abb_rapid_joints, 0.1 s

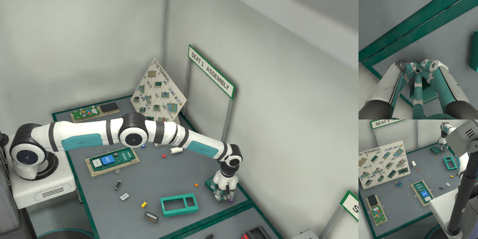R joints 21 74 42 0 64 -118, 742 -266 23, 0 0 -100, -12 99 0, 11, tips 0 -13 146, 14 -5 147, 7 11 146, -8 11 146, -14 -5 147. Torso joints 697. Base. Camera 85 -924 1182, 40 66 -64, 88 -47 7
MoveAbsJ [21.4,74.1,42.2,0.2,63.8,-118.4], vmax, fine, tool0;
g_MoveTo 10.7;
Set_thumb [0.0,-13.3,146.4];
Set_index [14.2,-4.7,147.0];
Set_middle [7.2,10.9,146.3];
Set_ring [-8.1,11.0,146.5];
Set_little [-13.7,-4.6,147.1];
Set_torso [697.1];
Set_base [0.0,0.0,0.0];

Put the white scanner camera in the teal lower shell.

MoveAbsJ [22.5,72.6,45.3,0.1,62.2,-120.0], vmax, fine, tool0;
g_MoveTo 0.0;
Set_thumb [0.0,-9.3,144.5];
Set_index [5.8,-1.9,143.3];
Set_middle [5.2,5.9,143.4];
Set_ring [-5.8,5.1,143.5];
Set_little [-6.6,-2.3,143.8];
Set_base [-0.2,0.1,0.0];
